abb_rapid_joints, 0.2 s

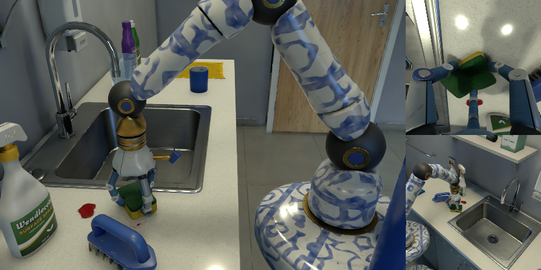R joints -18 30 19 104 -12 48 -57, 445 250 935, 1 1 -100, -17 99 0, 59, tips 0 -41 147, 31 18 147, -31 18 147. Torso joints 537. Camera -48 668 1450, 52 -71 -48, -81 -59 0
MoveAbsJ [-18.3,29.6,18.8,103.7,-12.2,48.2,-56.8], vmax, fine, tool0;
g_MoveTo 58.8;
Set_thumb [0.0,-40.8,147.0];
Set_index [30.8,17.8,146.8];
Set_middle [-30.8,18.3,147.0];
Set_torso [536.6];

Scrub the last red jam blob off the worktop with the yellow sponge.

MoveAbsJ [-19.7,29.8,17.9,99.3,-11.1,52.1,-52.5], vmax, fine, tool0;
g_MoveTo 43.8;
Set_thumb [0.0,-37.5,145.8];
Set_index [27.0,15.3,146.1];
Set_middle [-27.0,15.4,146.2];
